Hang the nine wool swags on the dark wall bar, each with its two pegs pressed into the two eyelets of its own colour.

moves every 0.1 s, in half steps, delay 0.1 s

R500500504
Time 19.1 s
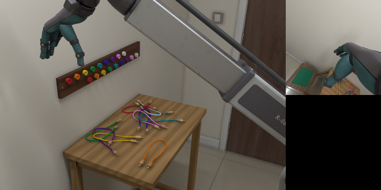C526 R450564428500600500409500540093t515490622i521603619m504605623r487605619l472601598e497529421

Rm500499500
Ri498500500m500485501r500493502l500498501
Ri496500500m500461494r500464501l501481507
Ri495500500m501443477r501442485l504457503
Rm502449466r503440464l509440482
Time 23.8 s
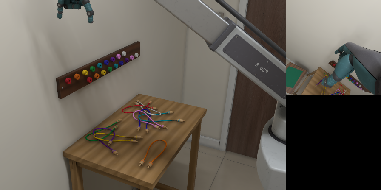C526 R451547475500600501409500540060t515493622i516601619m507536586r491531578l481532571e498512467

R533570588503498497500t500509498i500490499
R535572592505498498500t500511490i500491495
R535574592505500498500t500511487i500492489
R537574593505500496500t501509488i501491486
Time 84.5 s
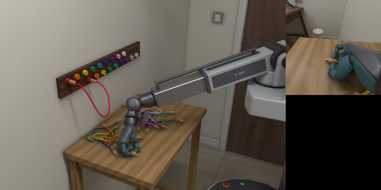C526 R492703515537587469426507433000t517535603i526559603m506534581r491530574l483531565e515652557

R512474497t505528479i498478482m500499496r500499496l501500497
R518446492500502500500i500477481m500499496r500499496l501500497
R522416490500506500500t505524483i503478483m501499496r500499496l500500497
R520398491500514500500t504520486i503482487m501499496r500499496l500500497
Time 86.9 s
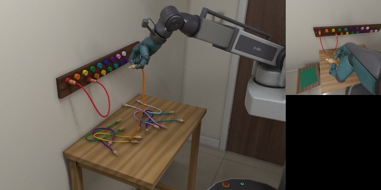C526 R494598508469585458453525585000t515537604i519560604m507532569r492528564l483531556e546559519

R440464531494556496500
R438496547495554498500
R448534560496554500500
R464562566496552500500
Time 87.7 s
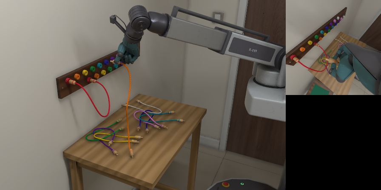C526 R475604528448584485526533591000t515537604i519560604m507532569r492528564l483531556e519562519

R470586584498522501500t507528477i506474477
R469584588
R467576587
R467564583
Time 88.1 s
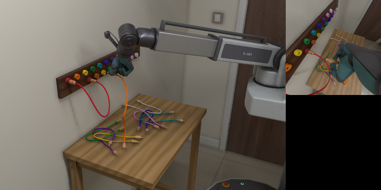C526 R468622545445583494542534584000t515537604i519560604m507532569r492528564l483531556e510578531

R466552576
R469540568
R471526559
R475516546t507527478i506475478
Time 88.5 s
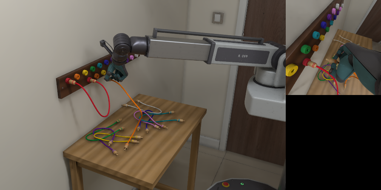C526 R461634561445583493542534584000t515537604i519560604m507532569r492528564l483531556e504588545

R481510535t506524482i505478482r500500498
R486504524t505520486i504481486m500499499r500500497l500500499
Rt504516490i503484490
R498500505t504514491i503486491
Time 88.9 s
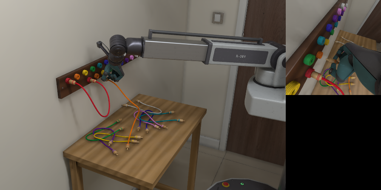C526 R457636568445583493542534584000t515537604i519560604m507532569r492528564l483531555e500590551

R501500502r500500499l501500501
Rm500501501l501500502
hold
hold
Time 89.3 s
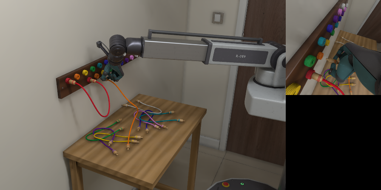C526 R457637568445583494542534584000t516536604i519560604m507532569r492528563l483531555e500590552

hold
hold
hold
hold
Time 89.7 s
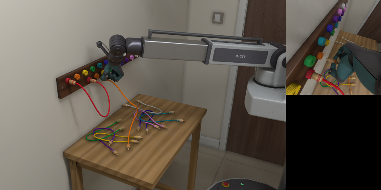C526 R457637568445583494542534584000t516536604i519560604m507532569r492528563l483531555e500590552

hold
hold
hold
hold
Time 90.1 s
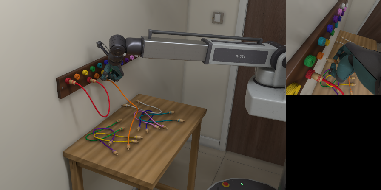C526 R457637568445583494542534584000t516536604i519560604m507532569r492528563l483531555e500590552

hold
R492494506498508496500
R485490511497512493500
R483492510495510494500
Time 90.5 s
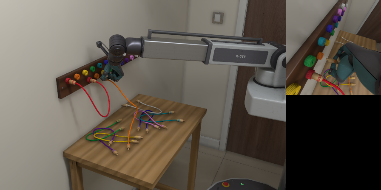C526 R457636569446584494544534583000t516536604i519560604m507532569r492528563l483531555e499590552

R486496508
R491500509
R493500508t502514492r500501500l500500502
R492500506
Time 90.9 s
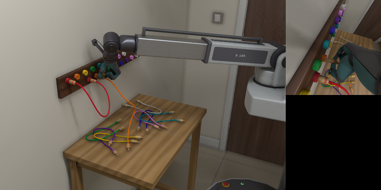C526 R454635570448585495549534580000t516536604i519560604m507532569r492528563l483531555e494588553

R492498506t503516491i504484489
Rt504519489i504482487
Rt505521486i505479484
Rt506524483i506478481
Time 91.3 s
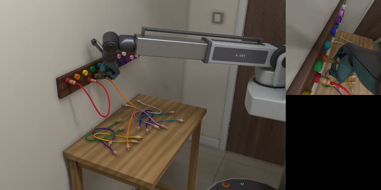C526 R453635570448585495549534580000t514536604i519560604m507532569r492529564l483531556e493588553

Rt507526481i506476479
Rt507528478i506475476
hold
Ri506475477
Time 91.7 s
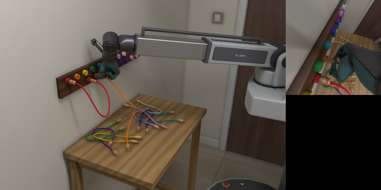C526 R453635570448585495549534580000t514537604i519559603m507532569r492529564l483531556e493588554

Ri506475478
hold
hold
hold
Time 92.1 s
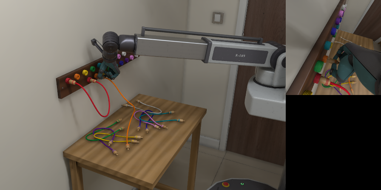C526 R453635571448585495549534580000t513537604i519559602m507532569r492529564l483531556e493588554

hold
hold
R494504505t509529475i507474476
R492508506503498501500t509530474i507473475
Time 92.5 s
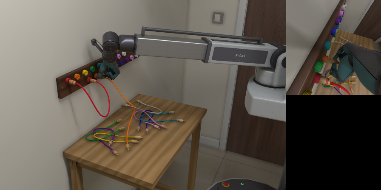C526 R453635571448585495549534580000t513537604i519559602m507532569r492529564l483531556e493588554

R492502506
R491496504
R487498506
R482502508
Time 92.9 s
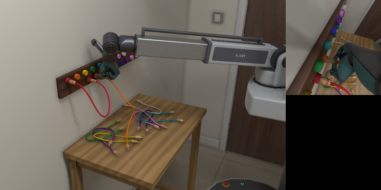C526 R453635571448585496548534581000t512538603i519560602m507532569r492529564l483531556e493588553

R478502510
R478502510
R478502510
R482500508
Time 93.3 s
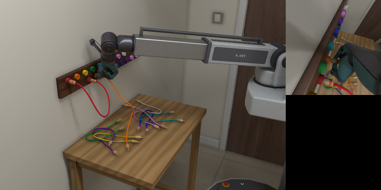C526 R450635572447585496548534581000t512539603i519560602m507532569r492529564l483531556e490589554

R487498506
hold
Rt509522480i507473476
Ri507475479
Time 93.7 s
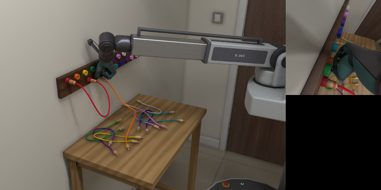C526 R449636573448585496548534581000t515546601i519558601m507532569r492529564l483531556e489589555

hold
hold
hold
hold
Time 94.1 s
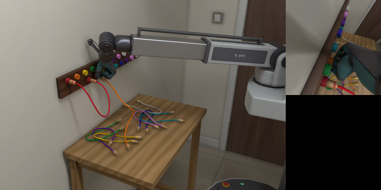C526 R449636573448585496548534581000t515546601i519558601m507532569r492529564l483531556e489589555

hold
Rt508521478
hold
hold
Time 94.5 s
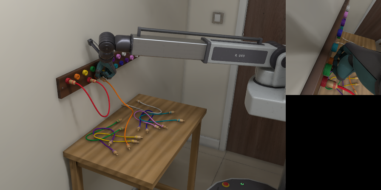C526 R449636573448585496548534581000t515546601i519558601m507532569r492529564l483531556e489589555

hold
hold
hold
hold
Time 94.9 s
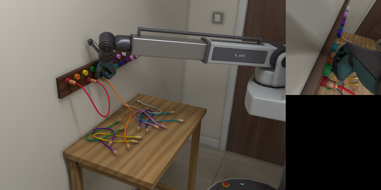C526 R449636573448585496548534581000t515546601i519558601m507532569r492529564l483531556e489589555

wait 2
R507498490
R521498484
R536496477t507521477i506475479
R540498482t507519480i506478483r499500498l501500500
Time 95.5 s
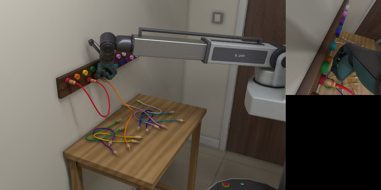C526 R450636571448585495548534581000t515545601i519557601m507532569r492529564l483531556e491589554

R526498490t506516483i504481487m500499499r499499497l501500498
R510500498t505514487i503485491m500499498
Rt504511489i502490494
Rt504511490i502491495m500501500r500500499l500500501
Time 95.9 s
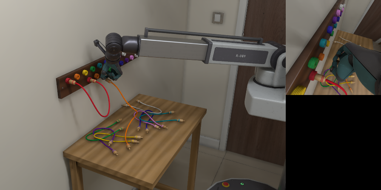C526 R456635568447585496548534581000t515543602i520555602m507532568r492528562l483531554e496589551

hold
R509492505
R526482510497498499500m500500501r500501501l501500502
R547476523498494501500
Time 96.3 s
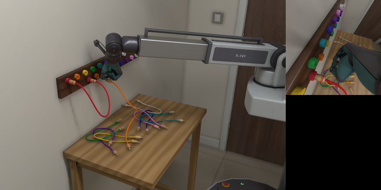C526 R457635569448585496548534581000t516542602i519555602m507532569r492528562l482531555e498587552

R563482544500490500500
R573494566500484500500
R576506582500480500500t503515487i502489493
R575512589500476500500t503518484i503486490l501500501
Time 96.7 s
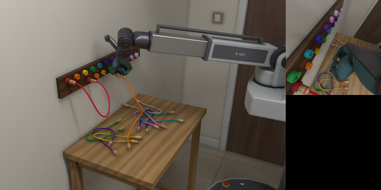C526 R469632577448585491542534584000t516542602i520555602m507532569r492529564l483531556e511586560

R571518591499476498500t504520480i504483487
R569520592499474498500t505523478i504481485
R568522592500472500500t506524475i505479482
R567524595502472499500t506526473i505479480
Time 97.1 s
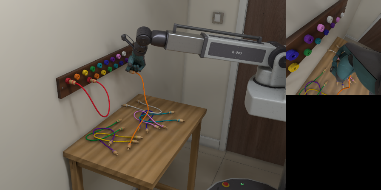C526 R486636597451585480524535591000t516542602i520555602m507532569r492529564l483531556e534590583

R564526594502472499500
R564528594500470500500
R564528594500470500500t508525474
R562530595500470500500
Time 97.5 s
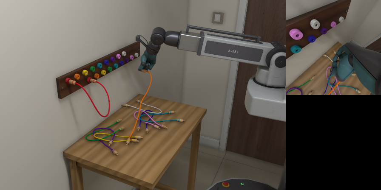C526 R498641614455585472506534594000t514542602i520555602m507532569r492529564l483531556e547594598

R560530596500470500500
R560530596500472500500
R559532594502474499500
R559532594502474499500
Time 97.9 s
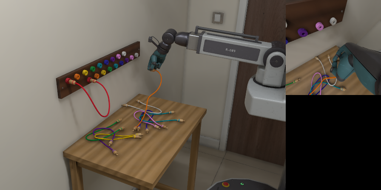C526 R511647633462584462485535593000t514542602i520554602m507532569r492529564l483531556e561599617

R559534594500474500500
R557532593500478500500
R554530586502480499500
R547528575502484499500t508525473i505479481
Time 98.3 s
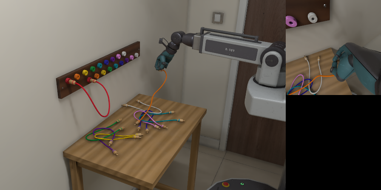C526 R524654652469584456469535588000t514542602i520554602m507532569r492529564l483531556e572605637

R540524565502490499500
R528520549501494497500
R513510525
Rt508524474i505480483
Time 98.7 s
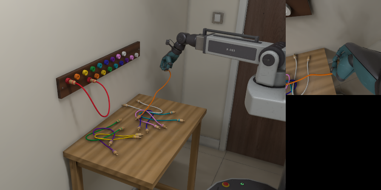C526 R533659666473585454461534585000t514542602i520554602m507532569r492529564l483531556e579609649

R498500501500500500500t507522477i504482486
Rt506519481i503486490
R498500501t506520481i503486491
hold
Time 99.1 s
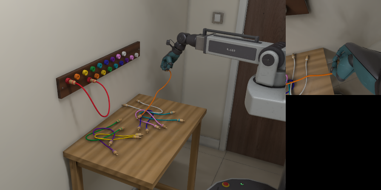C526 R533659667474585454461534585000t514542602i520555602m507532569r492529564l483531556e579609650

hold
R497500499
hold
hold
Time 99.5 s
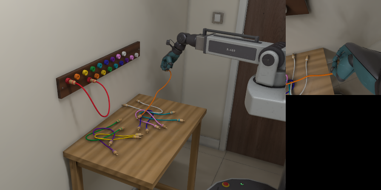C526 R533659666474585454461534585000t514542602i520555602m507532569r492529564l483531556e579609650

hold
B500501500
B500505500
B499511500
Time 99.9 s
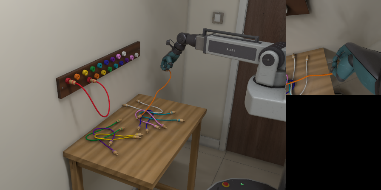C526 R533659666474585454461534585000t514542602i520555602m507532569r492529564l483531556e579609650

B498517500
B497523500
B497528501
R497500499 B497534501
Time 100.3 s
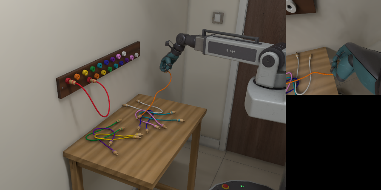C526 R531659659474585454461534585000t514542602i520555602m507532569r492529564l483531556e576609641

B496539500
Rt506519479 B495545500
B495549501
B495553501
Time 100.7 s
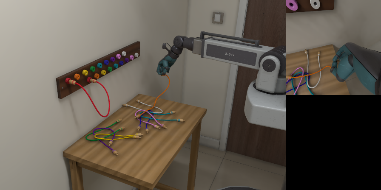C526 R525659642474585454461534585000t514542602i520555602m507532569r492529564l483531556e570609623

B494557500
B493560500
B493563501
B493565501
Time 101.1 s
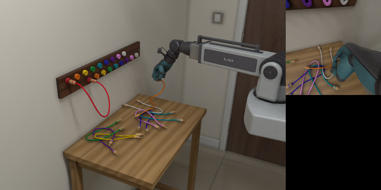C526 R517659619474585454460534585000t514542602i520555602m507532569r492529564l483531556e562609599

B493568501
B493569501
B493569501
B493569500
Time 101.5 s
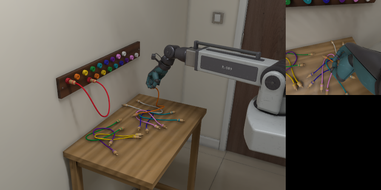C526 R509659595474585454460534585000t514542601i520555602m507532569r492529564l483531556e555609579

B493569500
B493568501
B493566501
B494564501
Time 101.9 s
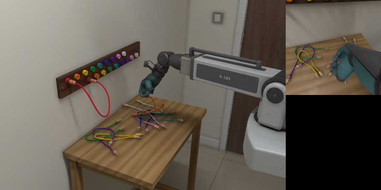C526 R500659567474585454460534585000t514542601i520555602m507532569r492529564l483531556e546609551

B494561501
B494558501
B494555500
B495551500
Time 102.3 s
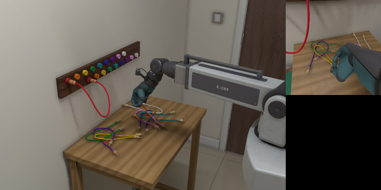C526 R492659542474585454460534585000t514542601i520555602m507532569r492529564l483531556e538609526

Ri503486492 B495547500
B496542501
B496536501
B497530500
